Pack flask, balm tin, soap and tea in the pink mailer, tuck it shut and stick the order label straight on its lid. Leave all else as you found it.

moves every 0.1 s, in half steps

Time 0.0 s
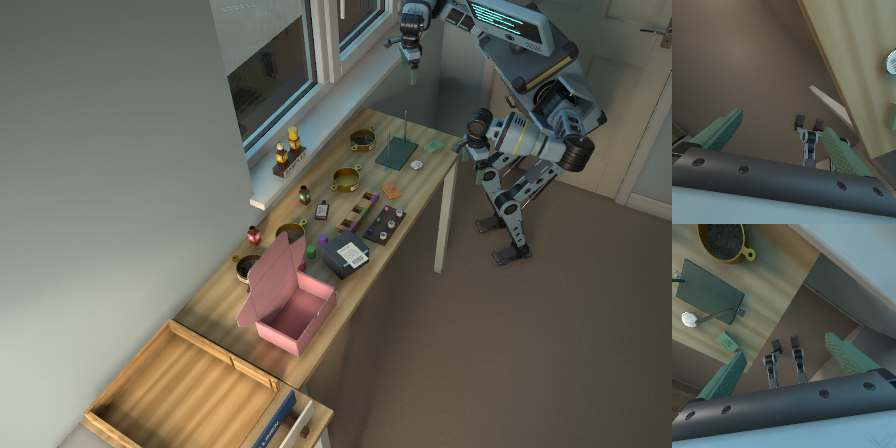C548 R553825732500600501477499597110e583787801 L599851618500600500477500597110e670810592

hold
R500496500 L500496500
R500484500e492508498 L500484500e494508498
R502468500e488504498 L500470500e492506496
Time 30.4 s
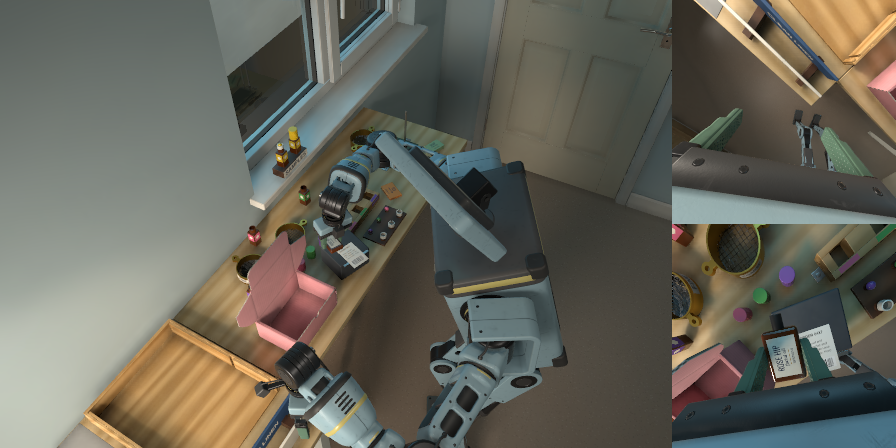C548 R475847538489599511585503553045e520804601 L464816390500600500506500600110e521791349

R477498396500474500500e435502424
R465500398500476500500e439502418
R459504400502476500500e443500414
R451504404502476502500
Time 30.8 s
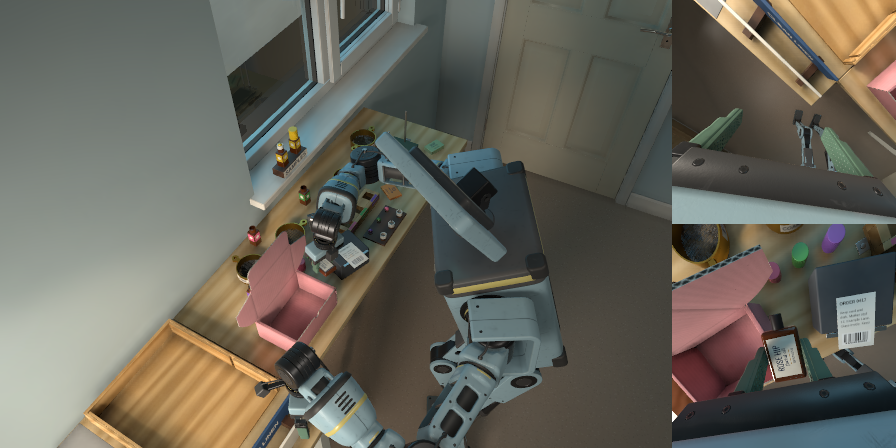C548 R468847516488599510574502567045e506804583 L464816390500600500506500600110e521791349

R445504408502476502500
R441506412502478500500
R437508414502480500500
R431510418500480500500
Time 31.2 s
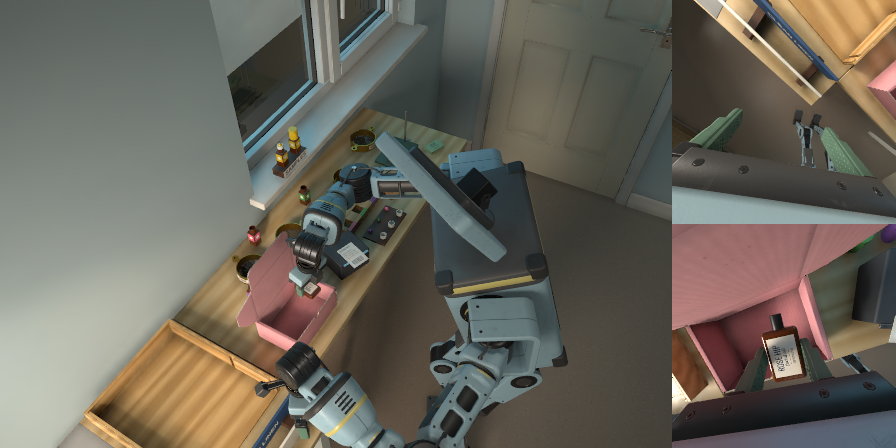C548 R455848497487599510562501578045e498803563 L464816390500600500506500600110e521791349

R432510426502480500500
R442508440502484502500
R456506456500488502500e494486438
R474502478
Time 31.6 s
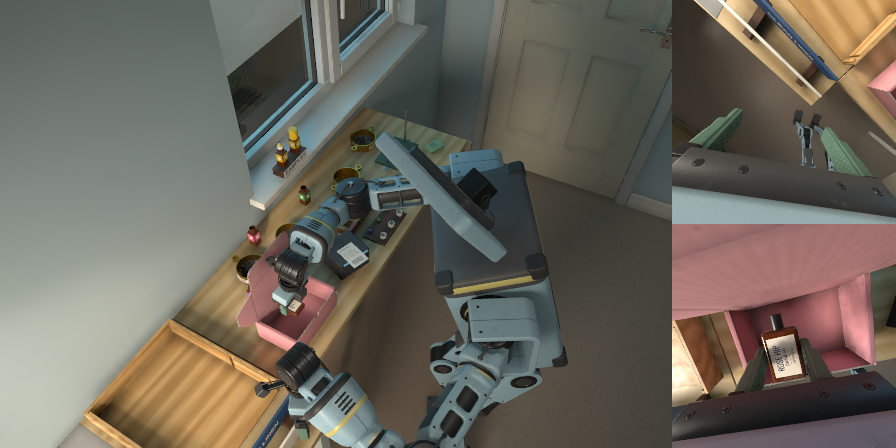C548 R444850485485598509553500585045e495801545 L464816390500600500506500600110e521791349

hold
R500502502500500500500
hold
hold
R498522500
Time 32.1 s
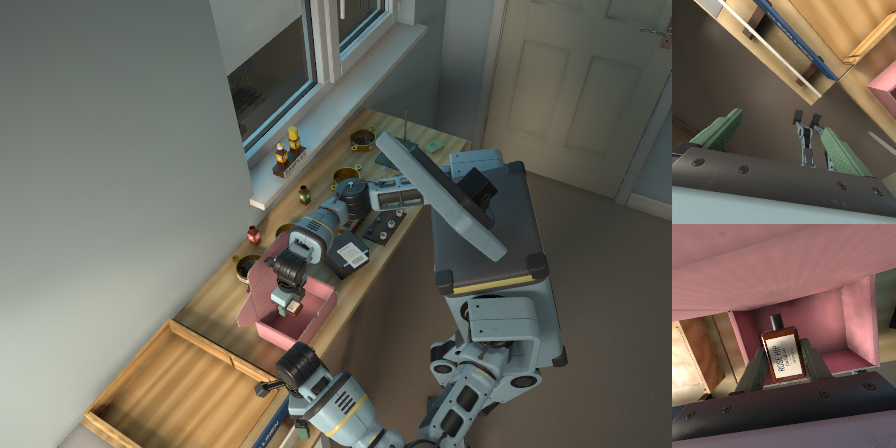C548 R444850485485598509553500585045e495800544 L464816390500600500506500600110e522791349

R498546500
R498568498
R498574496
R498578496500498500500
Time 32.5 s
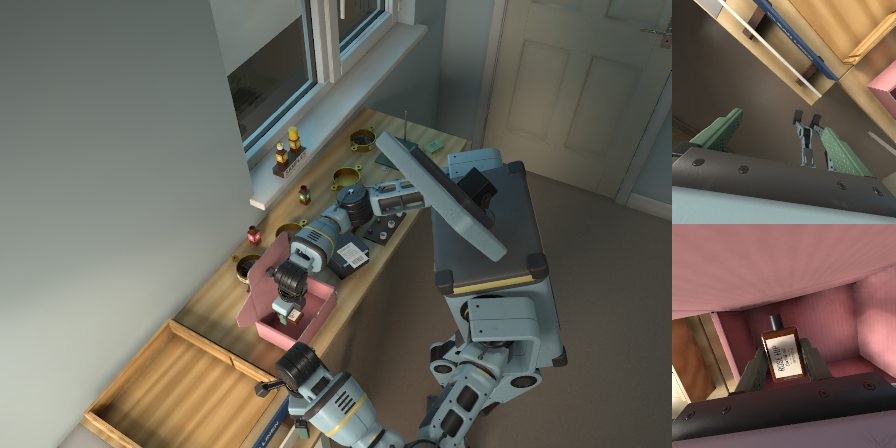C548 R443863485485599509553500585045e496807542 L464816390500600500506500600110e522791349

R498572498
R498562500e506524492
R500548500
R500526500
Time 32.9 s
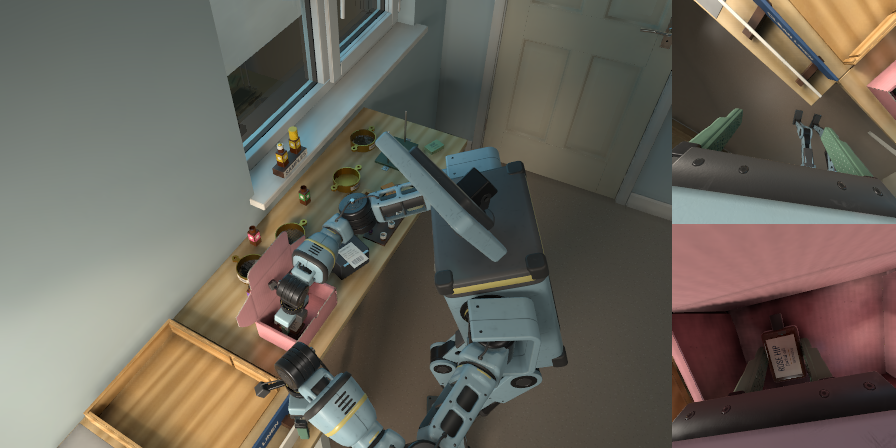C548 R443877485485598509552500585045e498813540 L464816390500600500506500600110e521791349

hold
R500500500
hold
R500500500500500500517
hold
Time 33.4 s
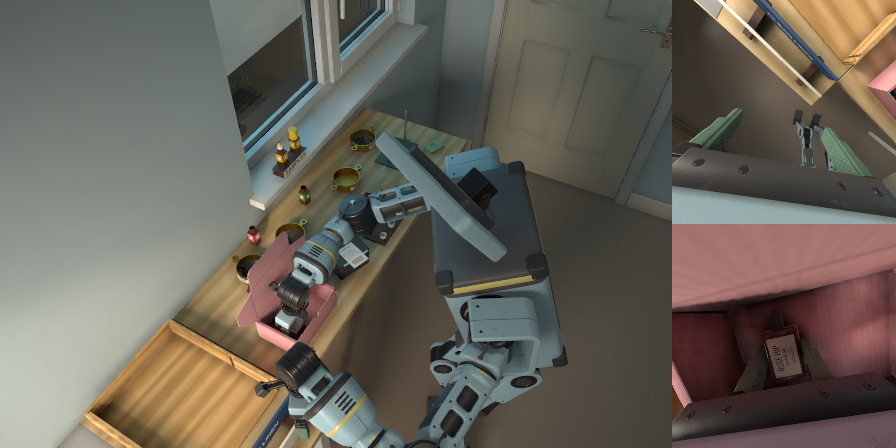C548 R443878485485598509552500585051e498814540 L464816390500600500506500600110e521791349

hold
hold
R500496500
R500474500
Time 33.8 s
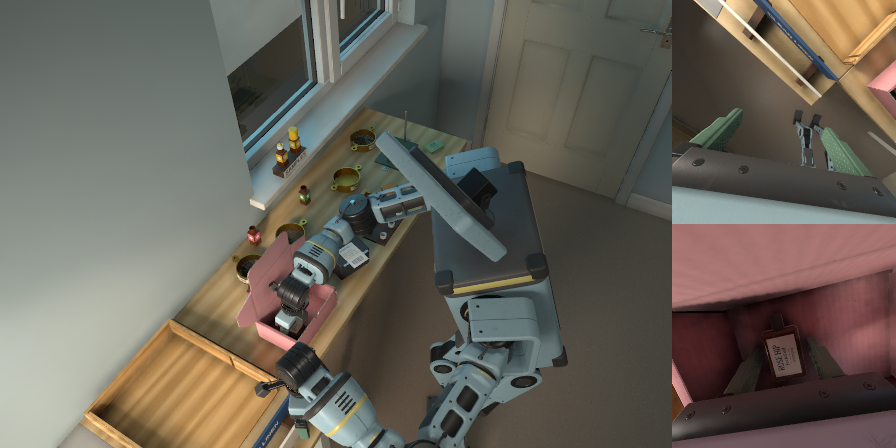C548 R443877485485598509552500585062e498814540 L464816390500600500506500600110e521791349

R500448500
R500418500
R502400502
R506394510e490444520
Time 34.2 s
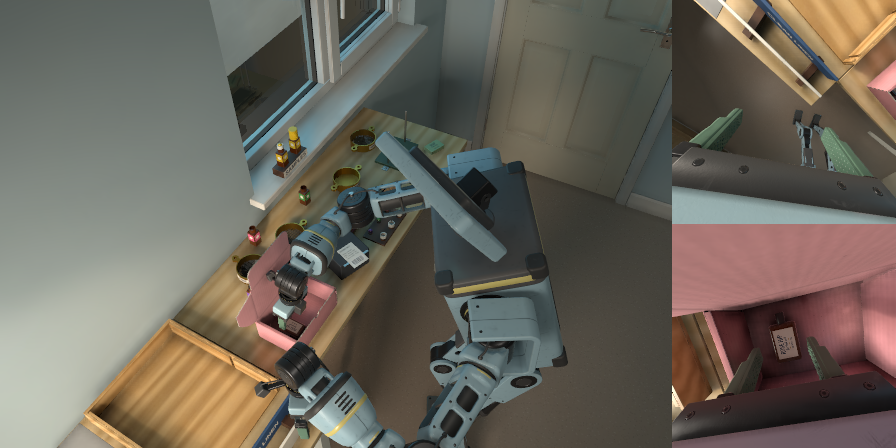C548 R443861485485598509552500585062e496807542 L464816390500600500506500600110e521791349

R512404524502500500500e492448532
R524438556504498498500e500470562
R539478588506498498500e509496592
R547496604506498498500e519504606
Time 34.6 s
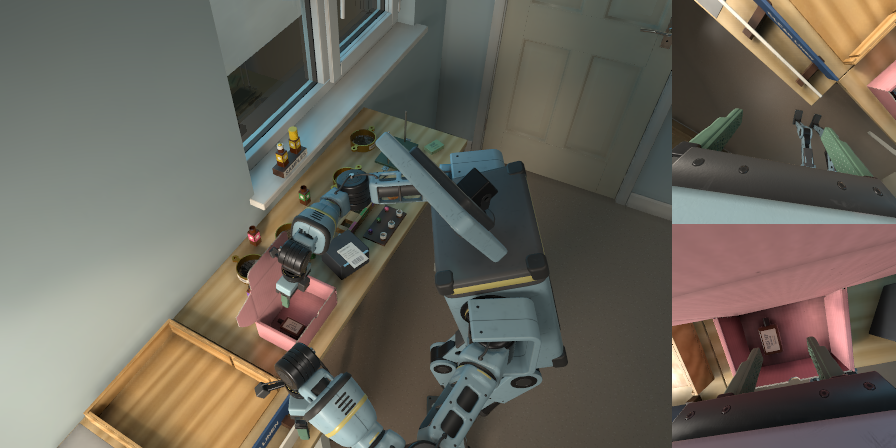C548 R448848496485598511552498586062e496800555 L464816390500600500506500600110e522791349

R551502604506496498500e527506606
R553500602e533502602
R555500600504498496500
R557496602504498496500
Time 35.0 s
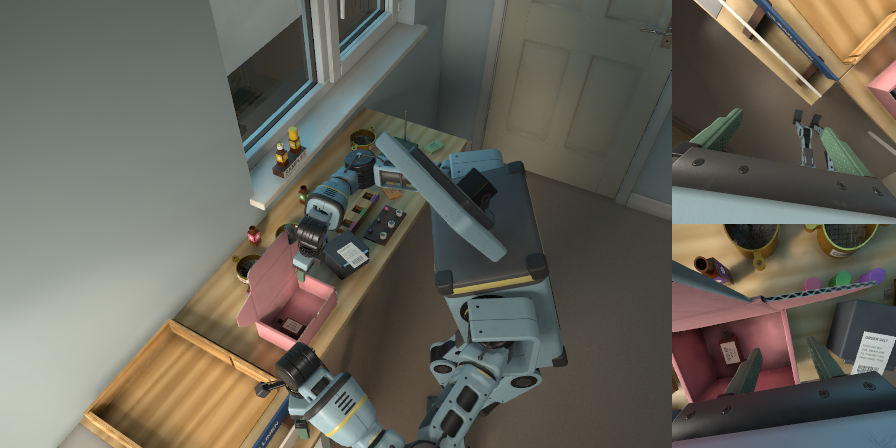C548 R459847517486598514550495587062e503800577 L464816390500600500506500600110e521791349

R557494600504498496500
R557492598504498496500
R559492598504498496500e565488584
R561492596504498496500
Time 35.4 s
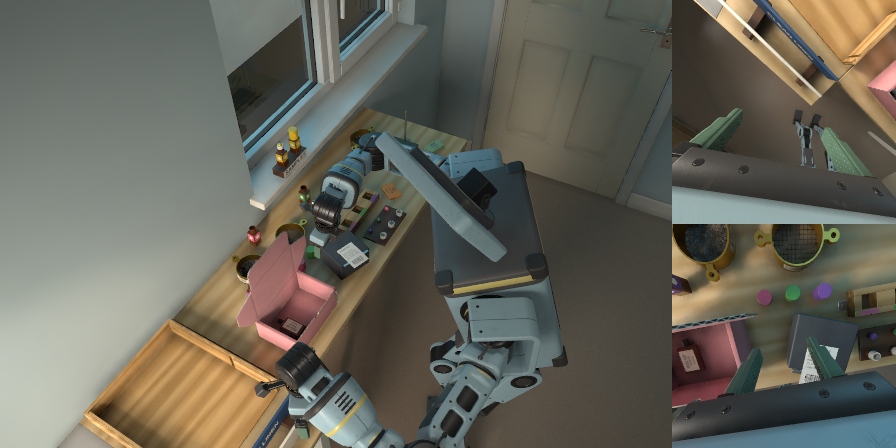C548 R471845539488598516548492587062e515800597 L464816390500600500506500600110e522791349

R561490596
R563492594502500496500
R563490594
R563488592500498496500
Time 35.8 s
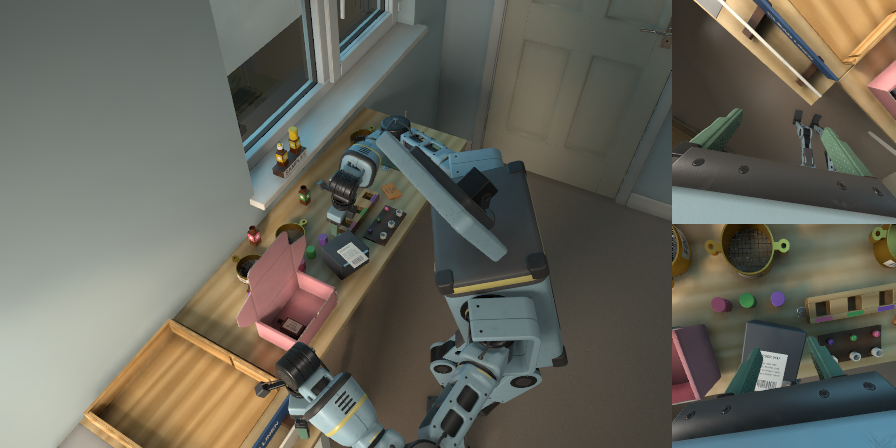C548 R484843559489598517547490587062e533797613 L464816390500600500506500600110e522791349

R565488590
R565490590
R567492590502500498500
R569492590500500498500
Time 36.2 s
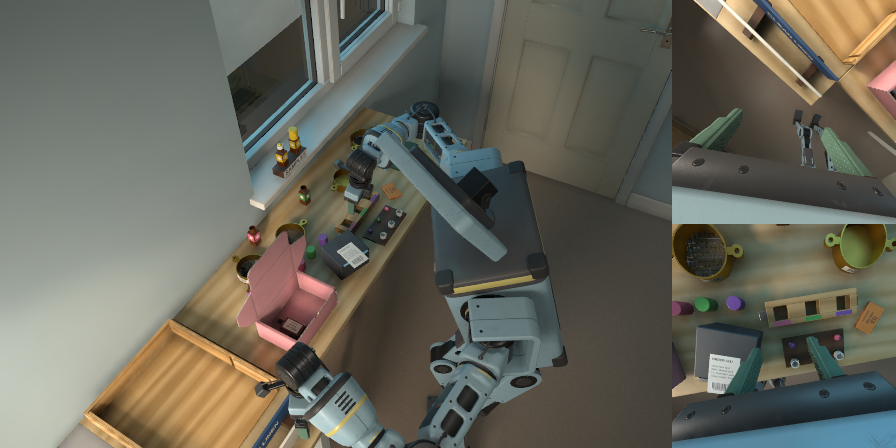C548 R498841578491598517546489588062e558793624 L464816390500600500506500600110e522791349

R569492588
R569494588500500498500
R569496588500502498500e620478497
R569498588498502498500e620482487
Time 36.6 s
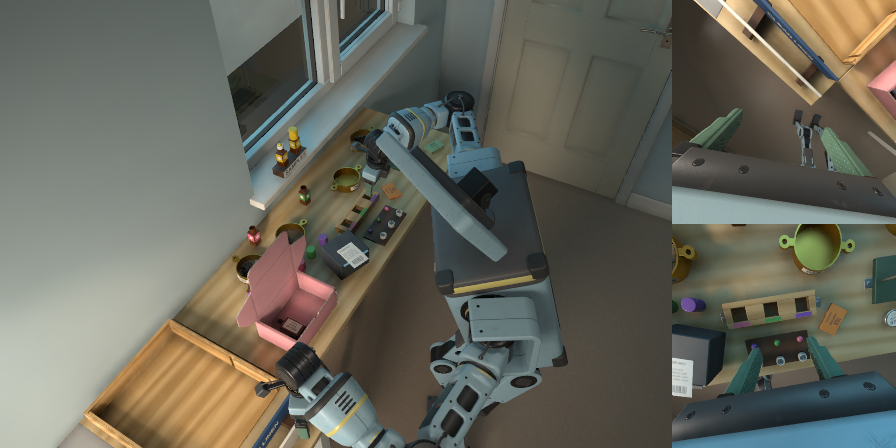C548 R513840597492598516546489588062e585788626 L464816390500600500506500600110e522791349

R569500586e618482479
R571502586498502500500e610480471
R571506586498502500500e602482465
R571510586498502502500e590488461
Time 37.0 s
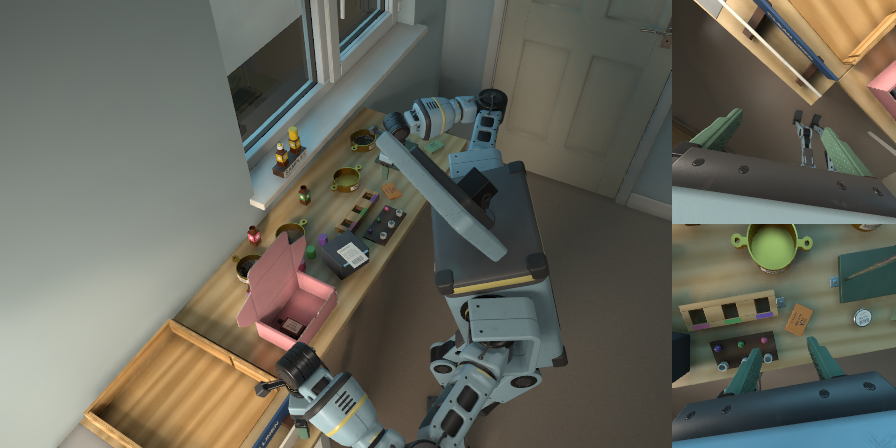C548 R528840616491599514547491588062e609784620 L464816390500600500506500600110e522791349

R571514584498502502500e578492461
R571516584496502502500e570494462
R571522584496502502500e554498466
R571524582498504504500e548502468
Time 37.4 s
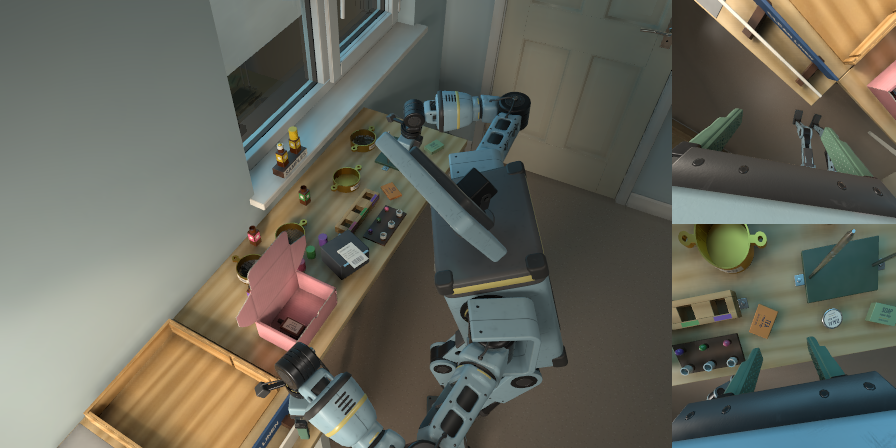C548 R543844634490599512549495587062e624783612 L464817390500600500506500600110e521791349

R569526582498504504500e542504472
R567534580498504504500e528510480
R562538574496504504500e522514484
R552532562498502504500
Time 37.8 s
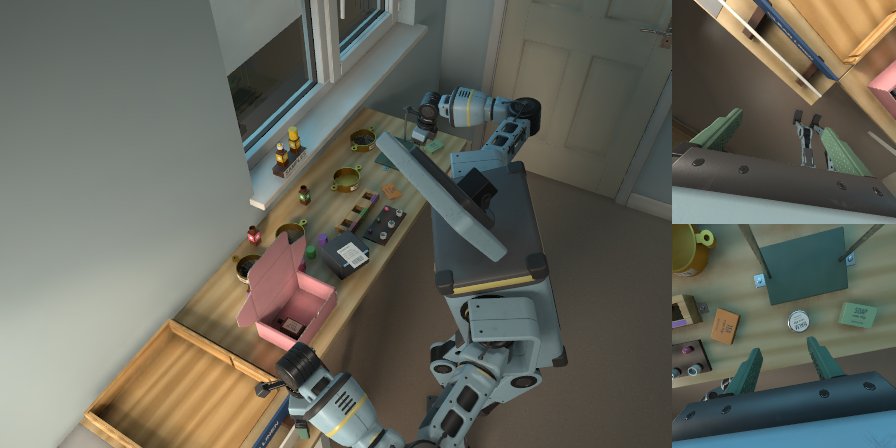C548 R558851651487599510552499586062e631785607 L464816390500600500506500600110e522791349

R540526548500502504500
R520514526
R506504508
R500500500500500500500
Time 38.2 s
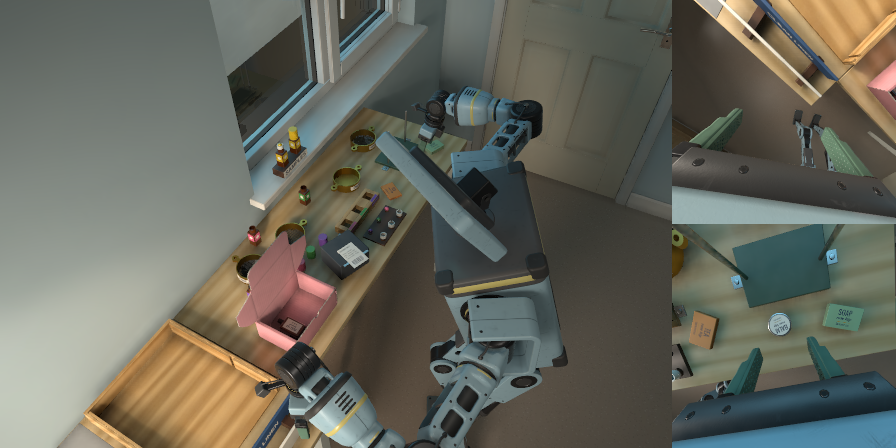C548 R563855658485598509552500585062e632786607 L464816390500600500506500600110e522791349

hold
hold
hold
R494520498500500500508
R488544500
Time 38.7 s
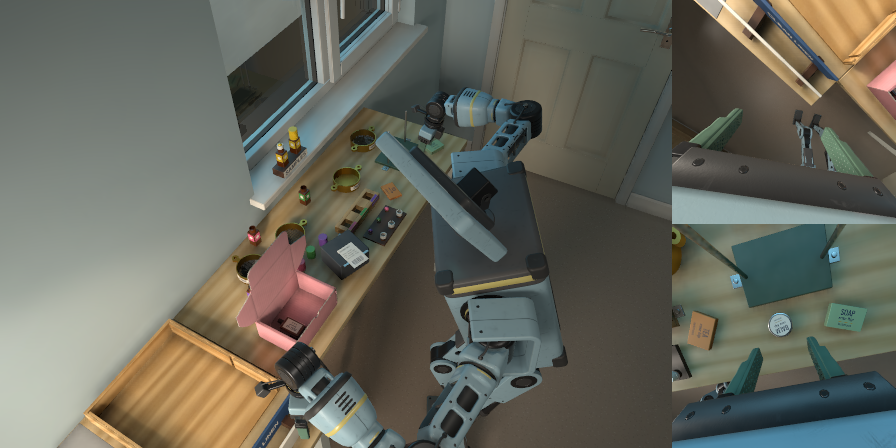C548 R562857657485598509552500585069e631786607 L464816390500600500506500600110e521791349

R480564502
R478572504e472524522
R478570506e470524522
R482560510e472518520
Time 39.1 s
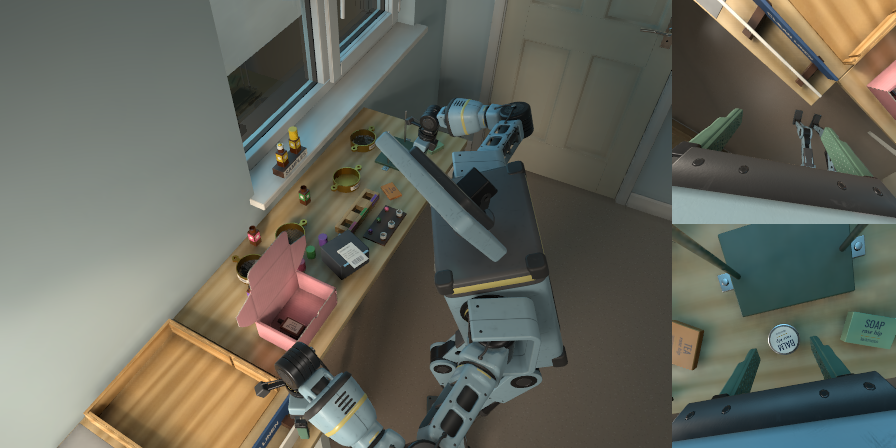C548 R558872658485598509552500585070e626790611 L464816390500600500506500600110e521791349

R488550508e476514516
R492540504e484512510
R496522502
hold
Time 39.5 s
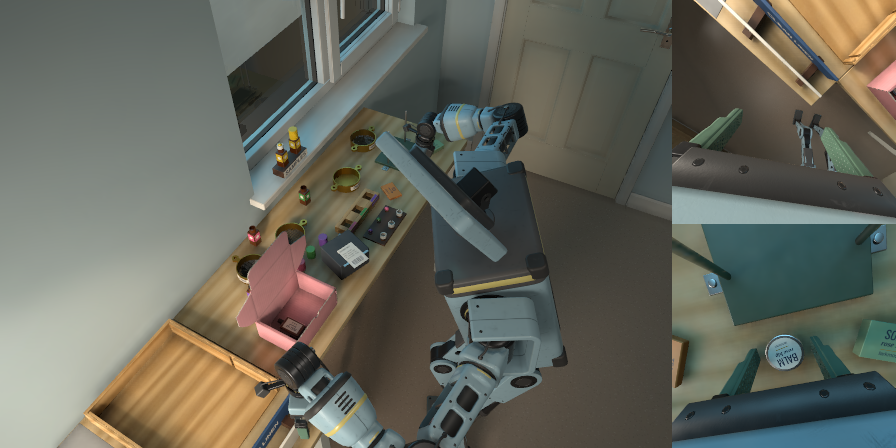C548 R556879659485598509552500585070e622793614 L464816390500600500506500600110e522791349

R502502500
hold
R500500500500500500460
R500500500500500500460
R500500500500500500460
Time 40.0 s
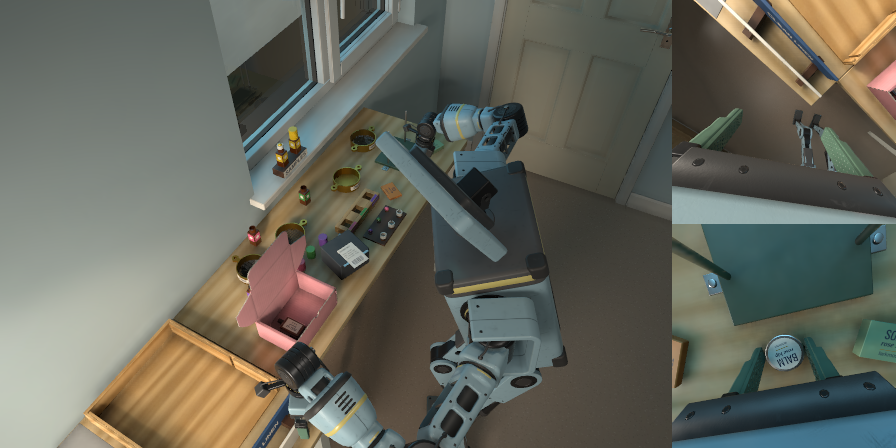C548 R556879659485598510552500585049e622793614 L464816390500600500506500600110e522791349

R500500500500500500460
R500502500500500500490
R500502500500500500490
R502498500500500500490
R510478494
R518454488
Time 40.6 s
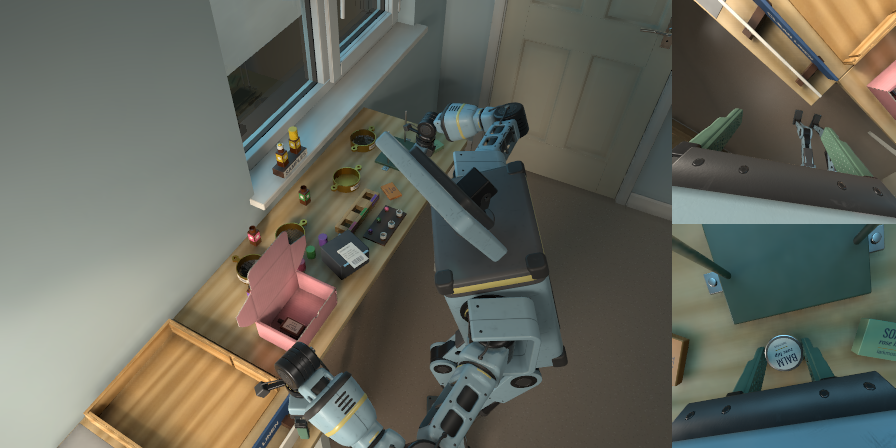C548 R557877659485598509552500585048e623792613 L464816390500600500506500600110e522791349

R528428482
R530412476e544476466
R512414460498500498500e534478472
R484430444498498496500e518478484
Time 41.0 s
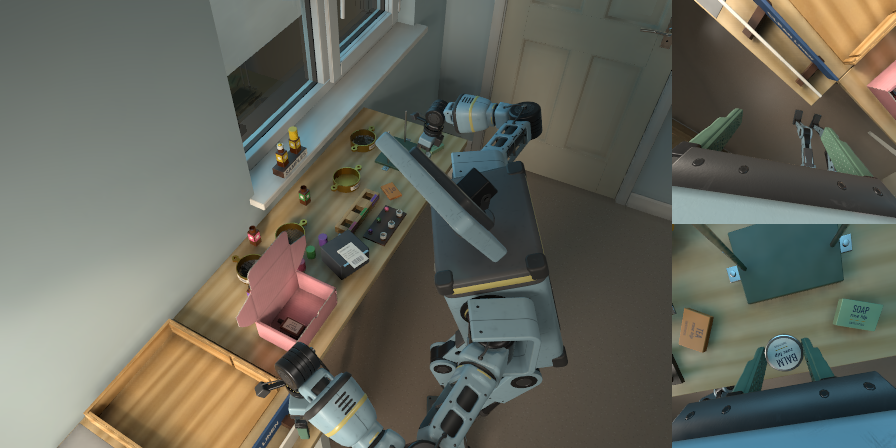C548 R562860653485598509552500585048e632787606 L464816390500600500506500600110e521791349

R454456430498496496500e494482504
R435478422498496494500e478488518
R427486420e464494528
R427488418500498496500e460498530
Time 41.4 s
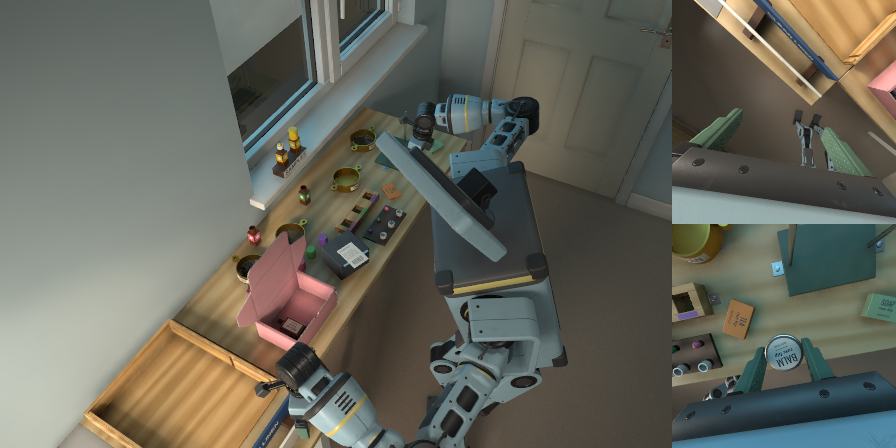C548 R550853637488599509550498586048e628784609 L464816390500600500506500600110e521791349

R429488416500496496500e452502534
R429488414498496496500e442504536
R431486414498498498500e436506536
R433492414500498498500e428510536
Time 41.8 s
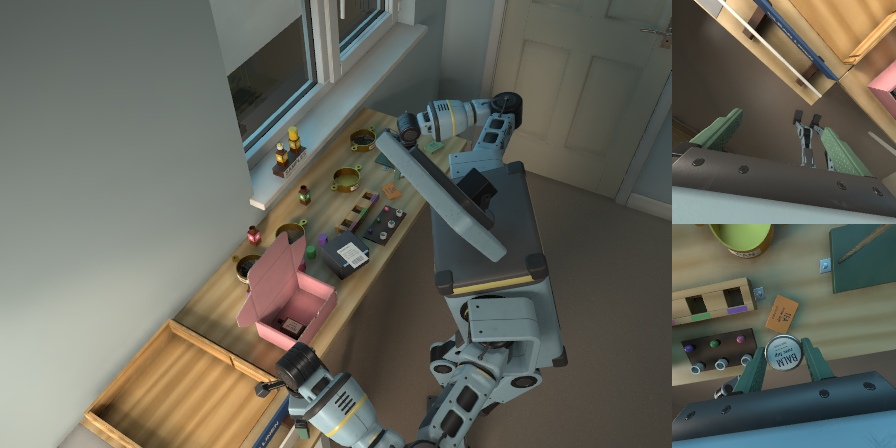C548 R535851619491599508549497587048e616785617 L464816390500600500506500600110e521791349

R433490414500498498500e416512537
R435492412e406514535
R437490410e398516529
R437492410
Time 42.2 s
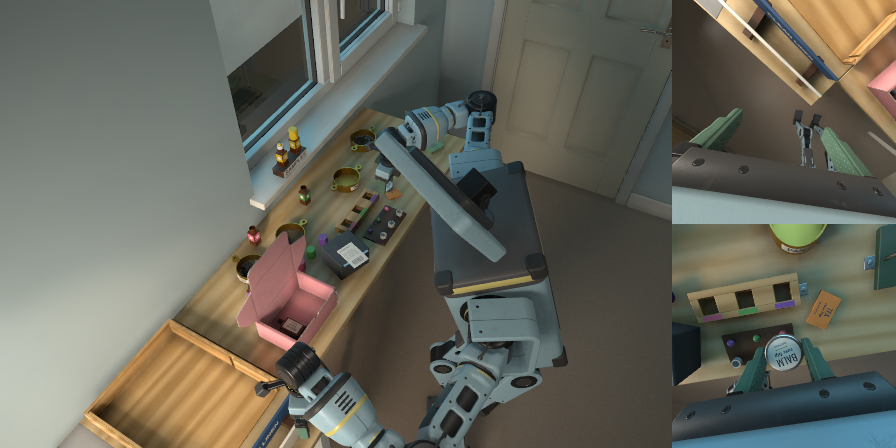C548 R521849600492599508548497588048e597787624 L464816390500600500506500600110e521791349

R437494410498498498500
R437494410
R437496408500500500500
R439496408
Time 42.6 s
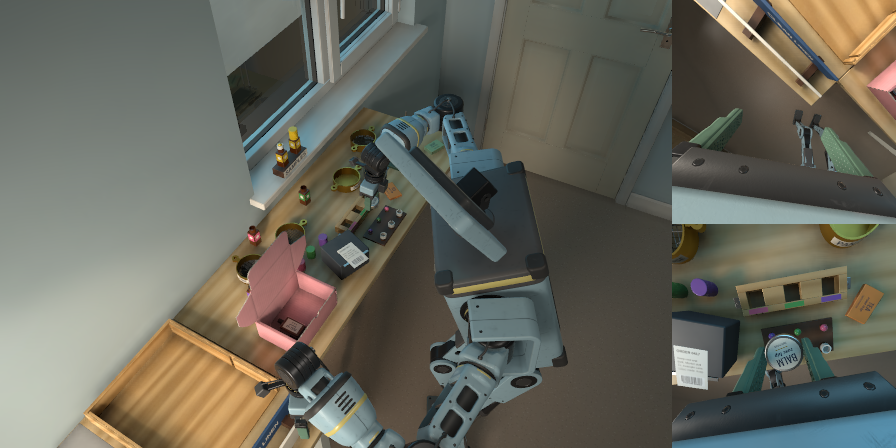C548 R508847581493599508547496588048e571791626 L464816390500600500506500600110e521791349

R441496408
R441498408e378510467
R439500408500502502500e382506459
R437498408e388506451
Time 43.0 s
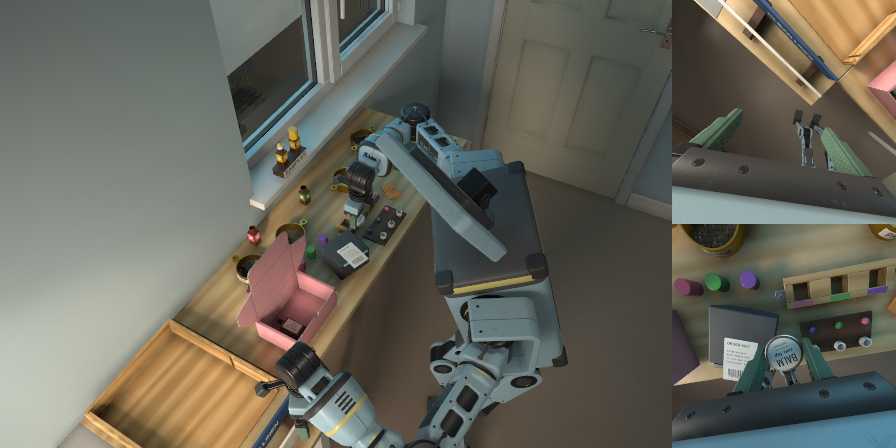C548 R495847561493599508548496588048e544794619 L464816390500600500506500600110e521791349

R439500406e394510441
R439500406498500504500e402508433
R439504408500502504500e410508431
R439504410500502504500e417506425
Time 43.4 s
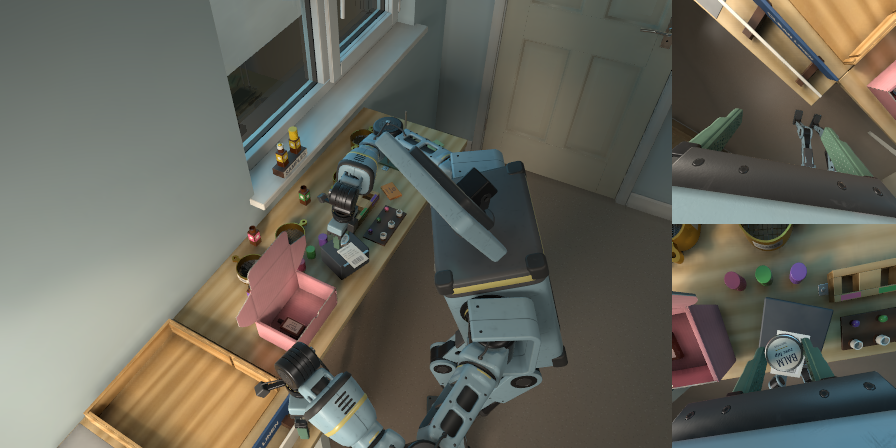C548 R482847541491599508549497587048e522796605 L464816390500600500506500600110e521791349

R437502410500502504500e425504420
R437504410500502504500e431504416
R437508410500502504500e437506414
R435506410498502506500e445504412
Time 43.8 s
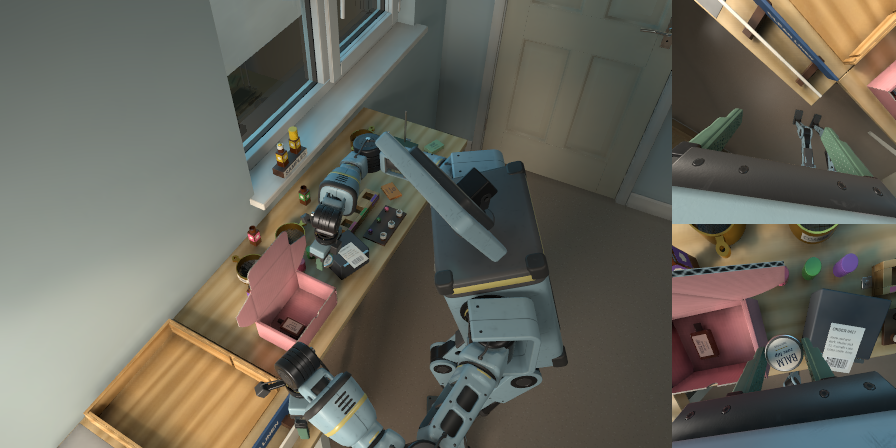C548 R469848522489599509550497586048e507797586 L464816390500600500506500600110e521791349

R433506412498502506500e453502410
R435506416500502506500
R446506432500502504500
R460506450500502504500
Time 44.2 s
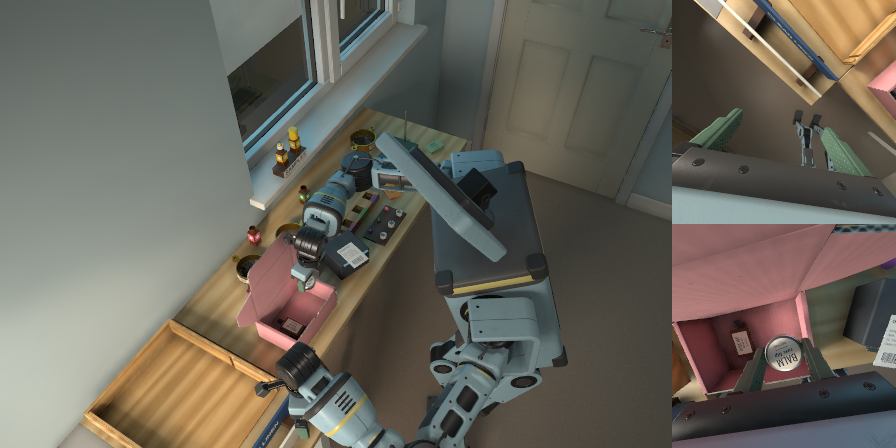C548 R456850504486599509552499585048e499797567 L464816390500600500506500600110e521791349

R478504474
hold
hold
hold
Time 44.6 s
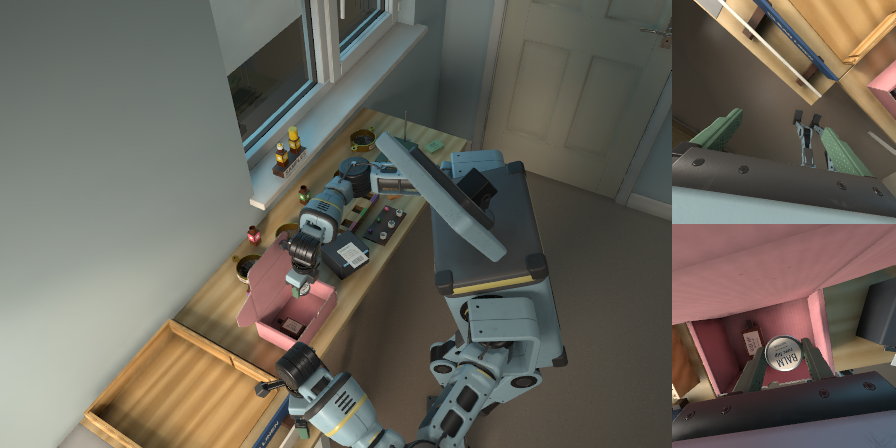C548 R453850501485598509552500585048e497798563 L464816390500600500506500600110e521791349

R500500500
hold
R500504500
R500522500
R500544500
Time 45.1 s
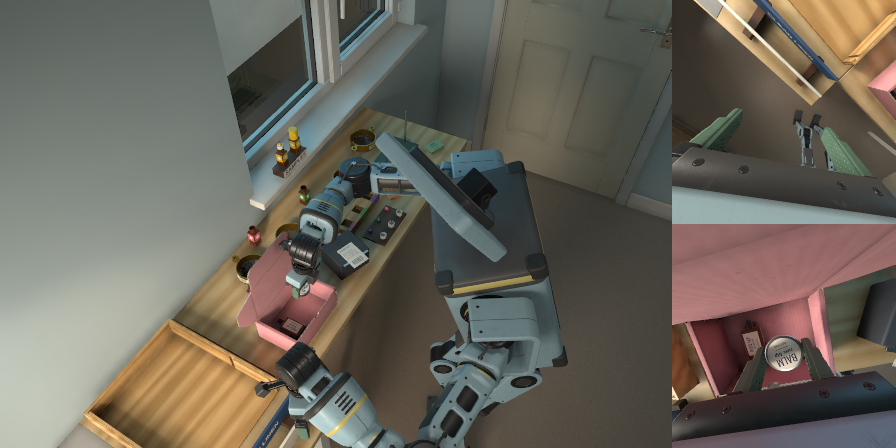C548 R453852501485598509552500585048e498799563 L464816390500600500506500600110e521791349

R500564500
R500576500e504532498
R500578500
R500572500
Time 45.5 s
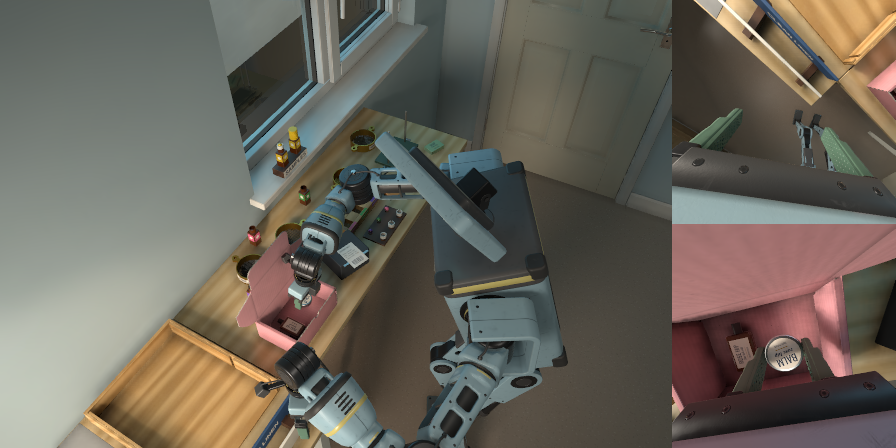C548 R453867501485598509552500585048e498806562 L464816390500600500506500600110e521791349

R500562500
R500550500
R500526500
R500508500
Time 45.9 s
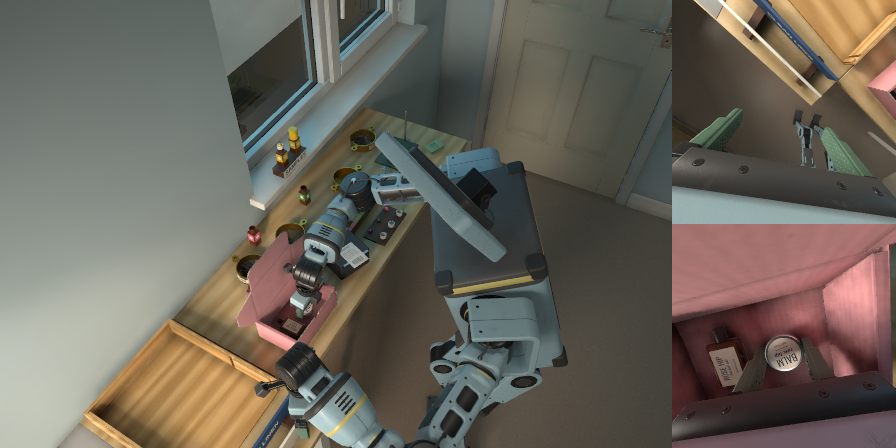C548 R453878501485598509552500585048e499811561 L464816390500600500506500600110e521791349

hold
hold
R502500500500498500514
hold
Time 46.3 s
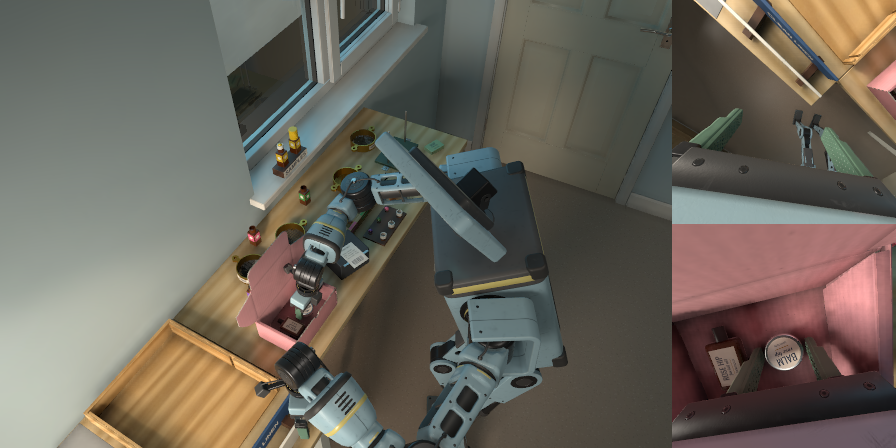C548 R453878501485598509552500586062e499811561 L464816390500600500506500600110e521791349

R500500500500500500500
hold
R500486500
R500462500
R500432500e494462508
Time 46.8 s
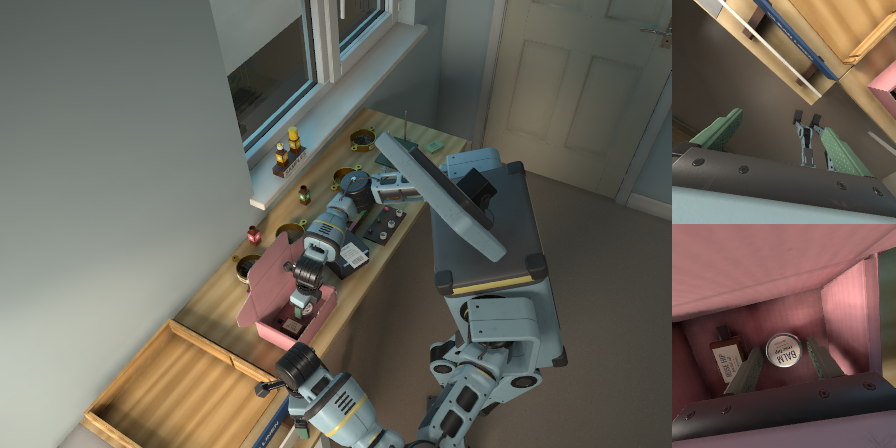C548 R453874501485598509552500586062e499810562 L464816390500600500506500600110e521791349

R500408500e492450508
R502396504e494446512
R506396510500498498500e496446516
R514416534502492498500
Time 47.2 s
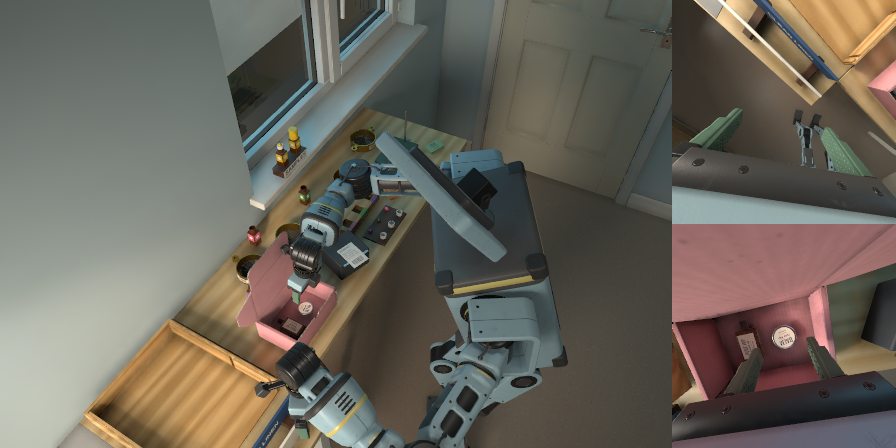C548 R454853501485598509551500586062e498799565 L464816390500600500506500600110e521791349

R528452570502486498500
R539480596502482498500
R545490604502480496500
R547492602502480496500e555490594
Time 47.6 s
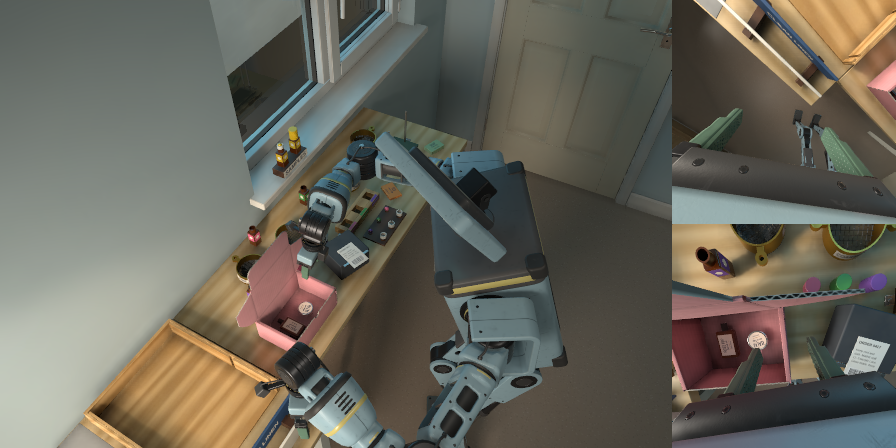C548 R461846519485599508540498591062e505796583 L464816390500600500506500600110e521791349

R549492598502480496500e561488592
R551490596502480496500e567490588
R553492598502482496500e575494584
R553486598502482498500e583490577
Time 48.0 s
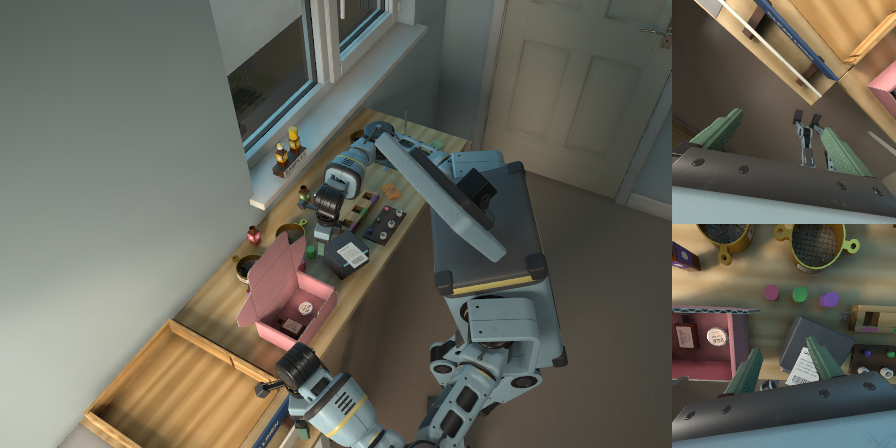C548 R472844540486599507527496596062e519794602 L464816390500600500506500600110e521791349

R555488596500482498500e588492571
R557492594500484496500e594494567
R557490594500484496500e600492559
R557488592500484498500
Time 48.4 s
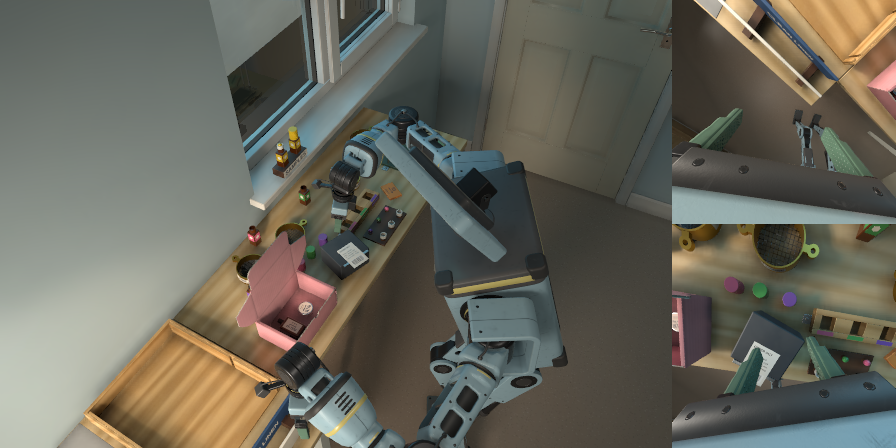C548 R484842561487599506514496599062e540792617 L464816390500600500506500600110e521791349

R561490592500484498500
R563494592500484496500
R561492592500484498500
R563492590500484498500
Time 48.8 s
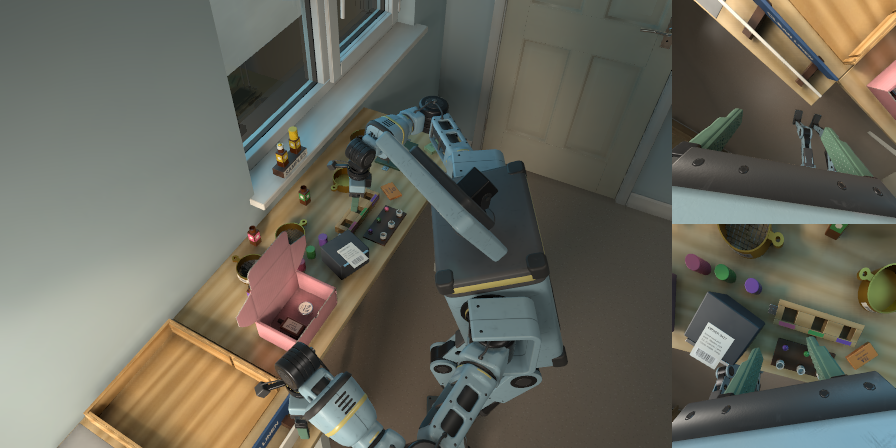C548 R497840581488599503502497600062e565790625 L464816390500600500506500600110e522791349

R565492588498484498500
R565494588498484498500
R565496590500486498500e608496493
R565496590500486500500e602502485
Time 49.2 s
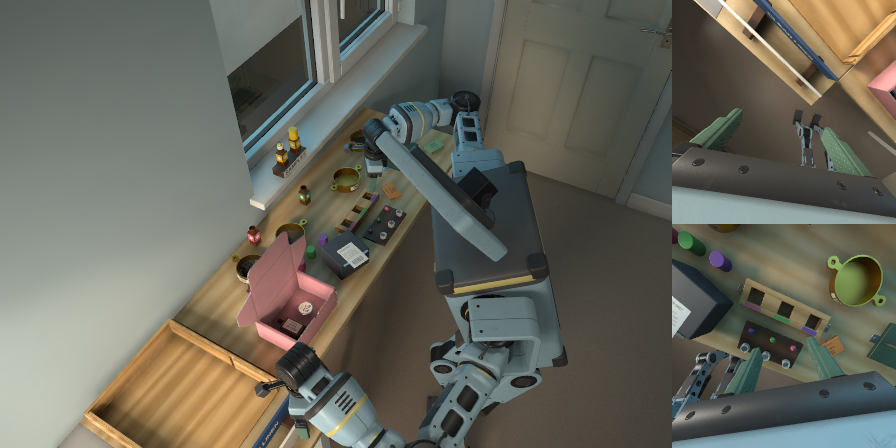C548 R511838600488599501490498600062e589788625 L464816390500600500506500600110e522791349

R565498588498484500500
R567500586498484498500
R569502586498486498500
R569502586500486500500
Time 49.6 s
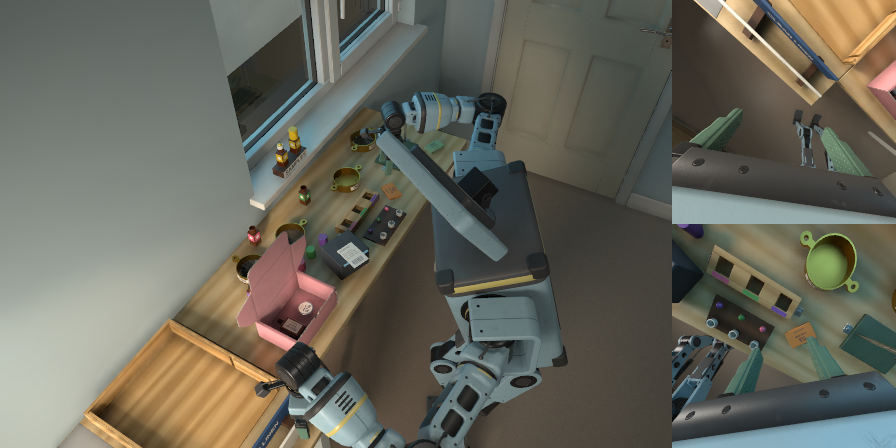C548 R525838619489599498479500598062e608788621 L464816390500600500506500600110e522791349

R569504586500484500500
R569506586498484500500e548506476
R569508586498486500500e542510478
R569512584500486502500e532506482
